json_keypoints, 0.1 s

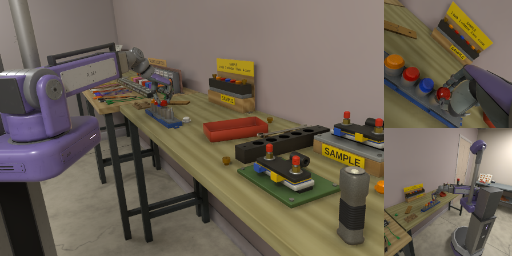R 268 580 94, 0 0 -100, 84 54 0, 23, tips 15 28 122, 24 66 123, 7 66 123, -8 29 64, -17 31 56. Base. Camera 631 -792 387, -17 94 -29, 98 15 -8
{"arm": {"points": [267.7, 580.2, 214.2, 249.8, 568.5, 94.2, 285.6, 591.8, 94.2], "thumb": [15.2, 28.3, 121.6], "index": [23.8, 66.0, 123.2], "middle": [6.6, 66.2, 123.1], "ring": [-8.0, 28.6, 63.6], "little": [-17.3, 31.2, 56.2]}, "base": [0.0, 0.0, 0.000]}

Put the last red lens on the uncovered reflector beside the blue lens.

{"arm": {"points": [269.8, 579.9, 210.2, 258.0, 572.2, 90.2, 281.5, 587.5, 90.2], "thumb": [18.1, 50.3, 113.7], "index": [21.8, 53.1, 120.2], "middle": [6.0, 53.5, 118.0], "ring": [-8.3, 29.0, 62.4], "little": [-16.8, 31.2, 56.9]}, "base": [0.1, 0.0, 0.000]}
